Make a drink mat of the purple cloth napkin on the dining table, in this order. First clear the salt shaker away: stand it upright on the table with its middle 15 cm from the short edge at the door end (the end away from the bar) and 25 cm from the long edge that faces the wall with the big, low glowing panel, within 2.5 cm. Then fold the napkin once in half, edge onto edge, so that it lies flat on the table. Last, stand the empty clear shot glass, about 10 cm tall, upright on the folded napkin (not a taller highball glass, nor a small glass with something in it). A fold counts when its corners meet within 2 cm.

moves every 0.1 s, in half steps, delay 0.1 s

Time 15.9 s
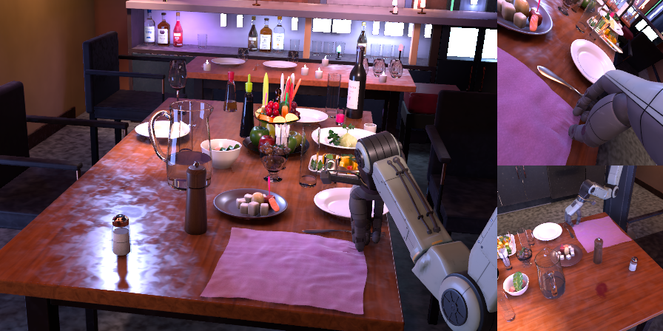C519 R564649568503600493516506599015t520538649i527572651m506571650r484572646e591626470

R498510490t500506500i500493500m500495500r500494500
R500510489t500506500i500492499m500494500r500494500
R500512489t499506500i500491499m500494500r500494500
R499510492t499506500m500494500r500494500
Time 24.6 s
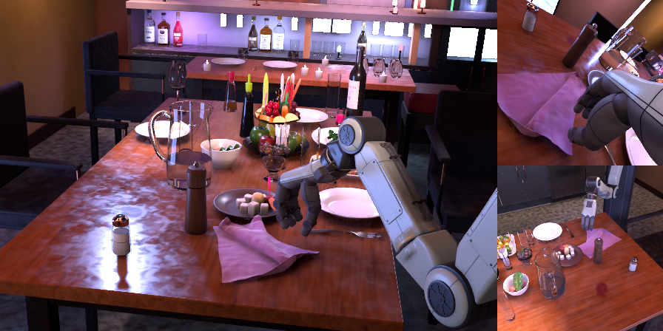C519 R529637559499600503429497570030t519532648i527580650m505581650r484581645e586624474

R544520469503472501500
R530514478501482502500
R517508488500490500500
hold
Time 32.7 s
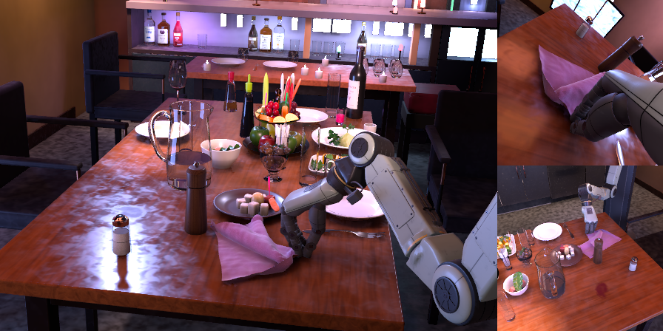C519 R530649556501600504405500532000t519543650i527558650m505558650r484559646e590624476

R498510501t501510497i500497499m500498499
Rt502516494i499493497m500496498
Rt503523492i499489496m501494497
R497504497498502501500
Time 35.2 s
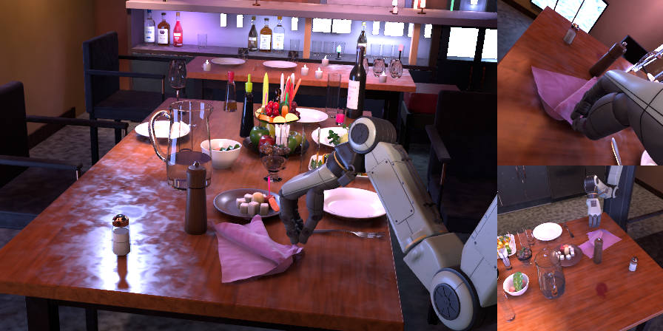C519 R529638550500600500411500546000t518549648i528563650m505562650r484564646e589625473

R505514513502488499500i499514500m500514500r500510500
R505514513502488499500m500510500r500510500
R502514512502488499500i499502499r500506500
R503514514502488499500
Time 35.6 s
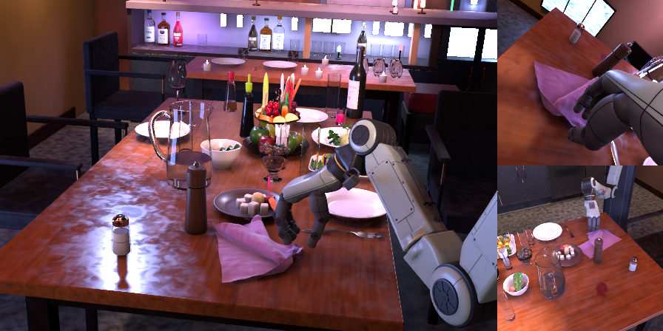C519 R529641553500600502408500539030t519531649i527581651m505580650r484578645e589624475

R505514513502490499500
R504514511502490499500
R503516508502492499500
R501520504
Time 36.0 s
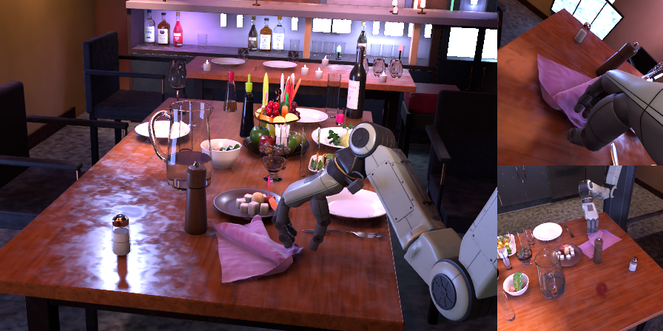C519 R530644556501600503405500530032t519530649i527581650m505581650r484582645e589623477

R501522502500498500500
R500520500
R500514500t500504500i500497500m500497500r500498500
R496508501t500507500i500495500m500494500r500495500
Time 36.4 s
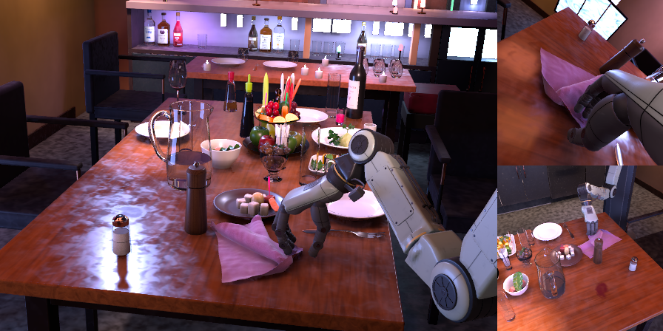C519 R530649556501600503404500528032t519530649i527581650m505581650r484582645e589623477

Ri500495500
R494504502t500506500i500495500m500494500r500495500
R494504500t500506500i500495500m500494500r500495500
R494504500t500507500i500495500m500494500r500495500
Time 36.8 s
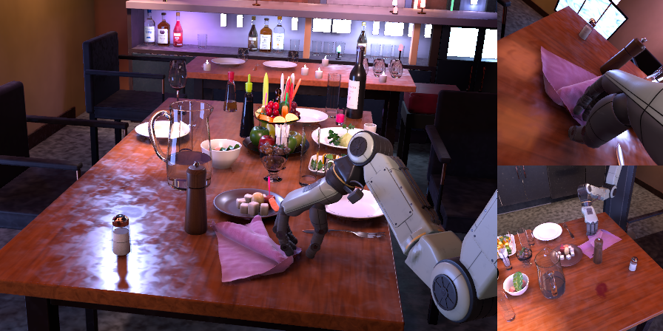C519 R530649557501600503404500528022t519535649i527576650m505575650r484577645e589623477

R494504500t501508499i500494500m500494500r500495500
R494504502t501508499i500494500m500494500r500495500
R494504502t501507499i500494499m500494499r500495500
R494504500t500505500i500494500m500494500r500495500
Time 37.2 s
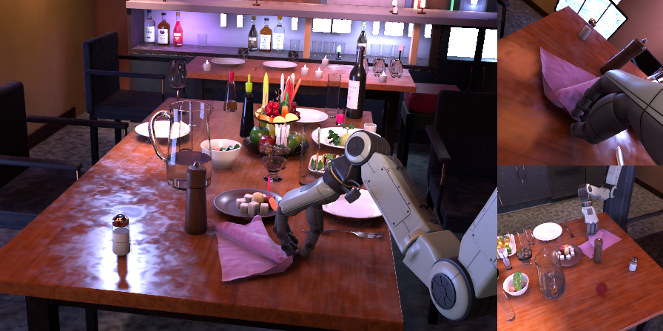C519 R528649557501600503404500528005t520543649i527568650m505566650r484569645e588623477

R496504499t500504500i500495500m500494500r500495500
R494504502t500506500i500495500m500495500r500495500
R494504502t500507499i500494499r500495500
Rt500508499r500495500
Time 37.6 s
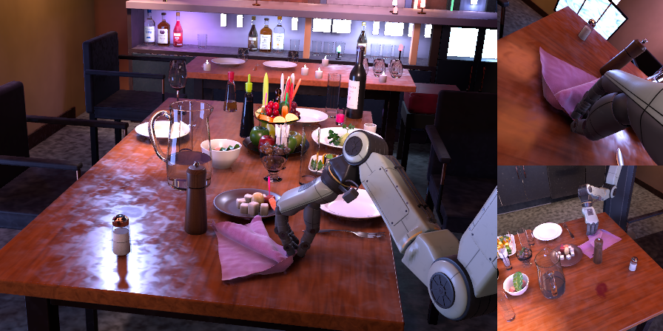C519 R528649557501600503404500528000t519545650i527563650m505560650r484564646e588623478

Rt500507498i500497499m500498499
Rt501515495i499492497m501496498
Rt502522492i499488495m501495497
Rt503525490i499486494m501495497
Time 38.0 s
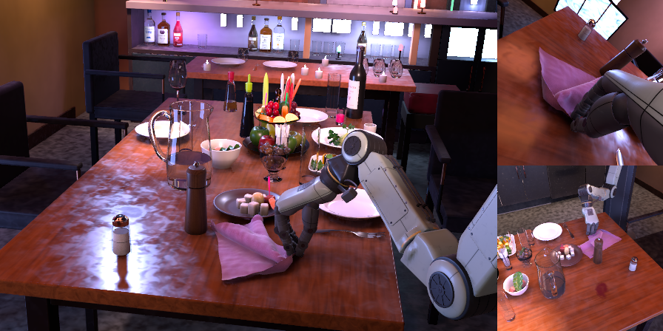C519 R527649557501600503404500528000t519547650i528562651m505557649r484559646e588623478

Rt503524491
hold
R500500500
R499490498
R501478496500502500500
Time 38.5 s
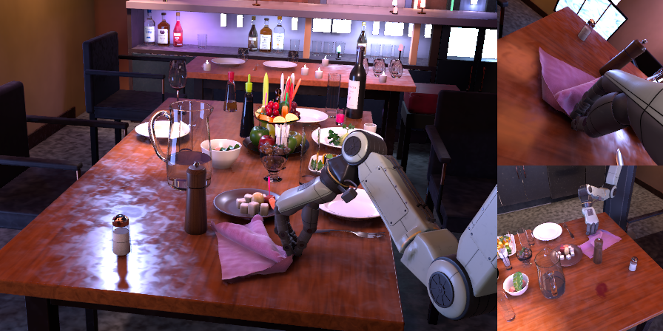C519 R527649557501600503404500528000t519550649i529563651m506556648r484559646e588623478

R500464487500510500500
R498458477498520501500
R497460469496526501500
R499468467494526502500
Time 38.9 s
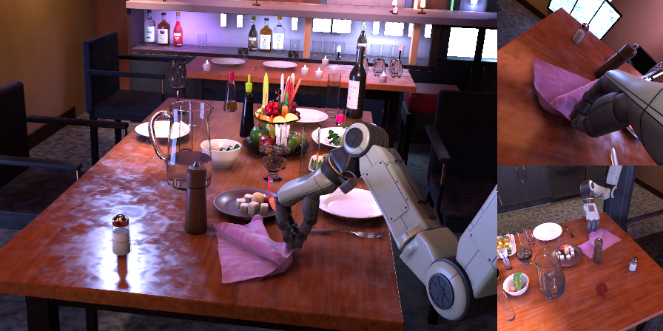C519 R527642554501600503407500536000t520550649i529563651m506556648r484559646e588623476

R499478475496522501500
R499486485498514501500
R500494494
R499498498
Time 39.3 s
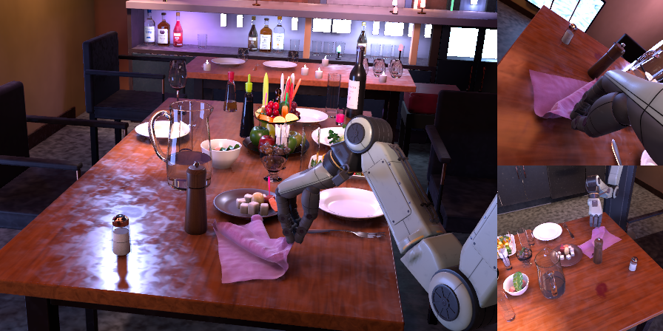C519 R527637549500600500414500550000t520550649i529563651m506556648r484559646e588625472

hold
hold
hold
hold
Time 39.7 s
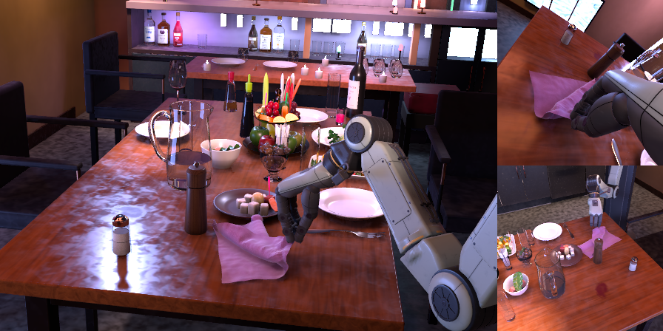C519 R526637549500600500414500551000t520550649i529563651m506556648r484559646e588625472

hold
hold
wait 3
R499500498500502500500
R497496492500506500500
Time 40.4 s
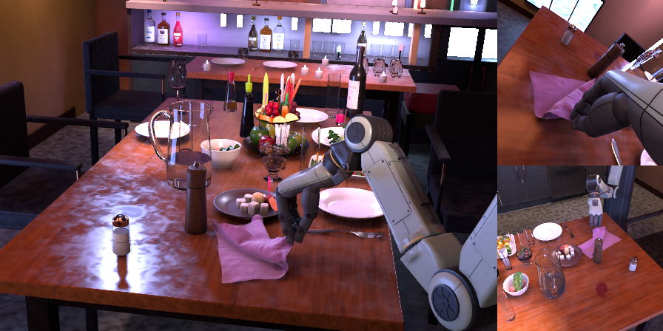C519 R526637549500600500414500551000t520550649i529563651m506556648r484559646e588625472

R495492485500512500500
R491486476500522500500
R487480464500530500500
R483480459500534500500
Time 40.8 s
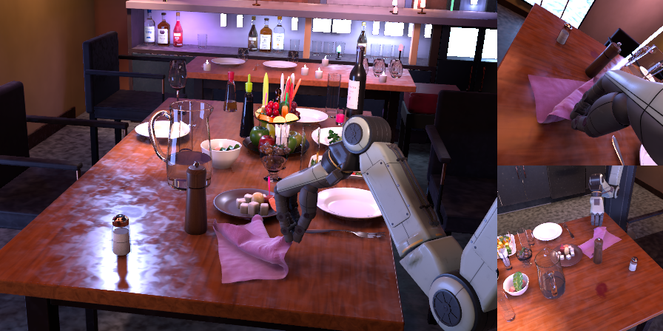C519 R525635545500600500419500559000t520550649i529563651m506556648r484559646e587626469

R480482456500536500500
R471486455500534500500
R460488453499534498500
R446494450499534498500
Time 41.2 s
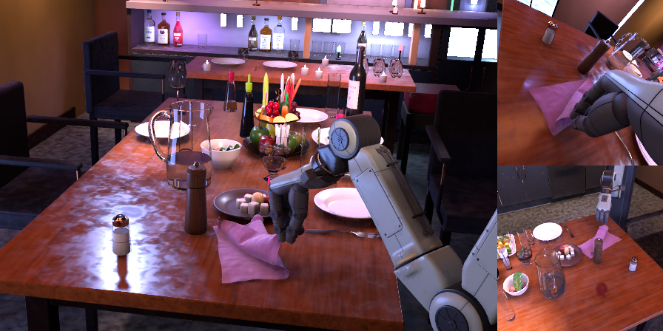C519 R520631536499600500438499578000t520550649i529563651m506556648r484559646e585627463

R434502447500534500500
R434514452500534500500
R438526459498532501500
R449540470498524501500
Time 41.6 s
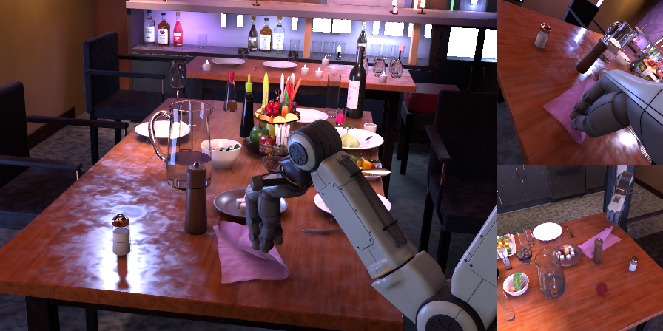C519 R507631525500600501461500592000t520550649i529563651m506556648r484559646e578626458

R457548481500514500500
R469550492500506500500
R480546497
R489538498
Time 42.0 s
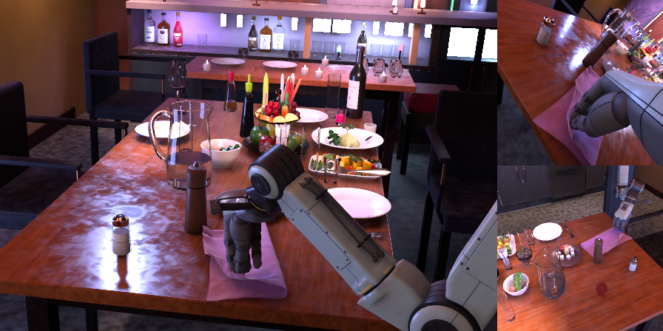C519 R497641521501600500473500596000t520550649i529563651m506556648r484559646e575626456

R496526499501500502500
R498514501
hold
hold
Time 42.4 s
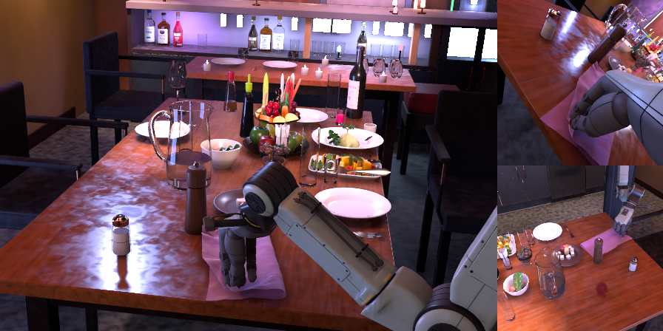C519 R496647520500600500473500596000t520550649i529563651m506556648r484559646e576627455

hold
R497500503500502500500
R492498507500504500500
R486498509500506500500
R485498512500508500500
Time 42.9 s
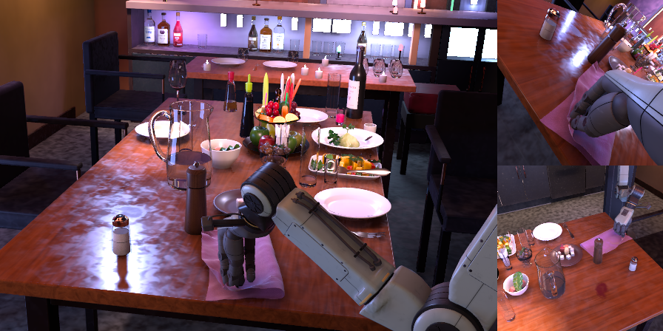C519 R495647521500600500475500597000t520550649i529563651m506556648r484559646e575626455

R485498512500508500500
R488500509
R493500505500502500500
hold
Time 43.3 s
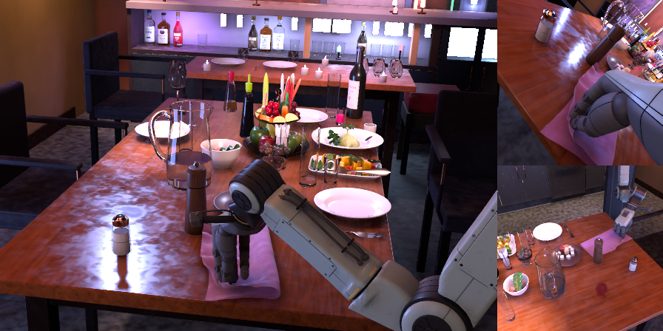C519 R492647524500600500479500598000t520550649i529563651m506556648r484559646e571625457

hold
hold
Rt502518493i497487495m500498499r500501500
Rt501506497i498497498m499507501r500508500
Rt500491499i499509499m500512501r500516501
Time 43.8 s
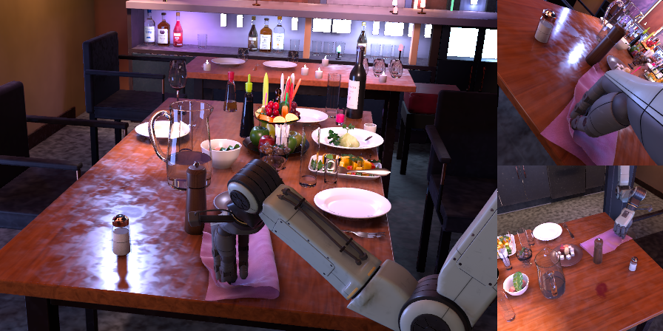C519 R491647524500600500480500598000t519550649i528564651m506556648r484560646e571625457

Rt501486500i500512499m500516501r500512500
Rt501485501i500512499m500512501r500509500
Rt500492501i500506500m500508501
Rt500498500r500503500
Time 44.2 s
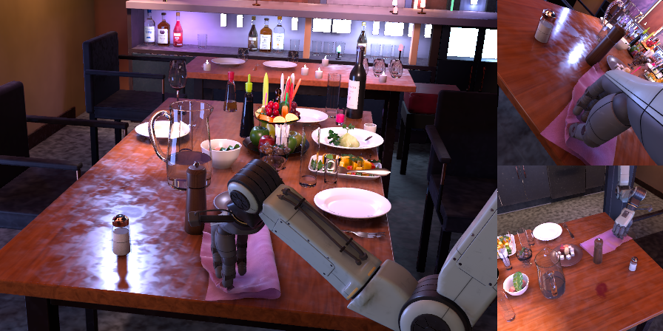C519 R492647524500600500480500598019t520537649i528576649m505573650r484574646e571625457

Rm500502500
R500492500i500499500
R500480500
R502468499500498500500t500504500i500498500m500496500r500496500
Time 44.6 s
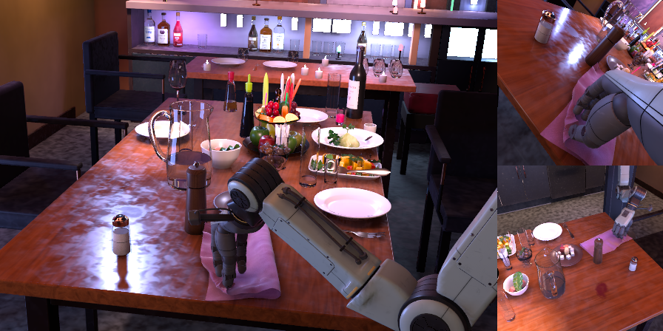C519 R492646524500600500480500598020t520536648i528576650m505576650r484576646e571624457

R506456500500494500500i500496500
R510460503500484500500t500502500i500499500m500499500r500495500
R517478505500472500500t501510498i499495499m500498499r500495500
R522494507500466500500t500501500i500498500m500499500r500500499
